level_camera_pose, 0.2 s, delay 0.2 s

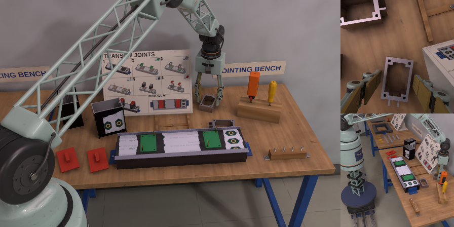R 161 951 1337, 0 100 -1, -94 0 35, 80. Base. Camera 993, -2 61 79, 100 3 0
R540738584500600499406500535080 B500500500

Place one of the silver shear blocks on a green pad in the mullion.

R540739584500600500406500535080
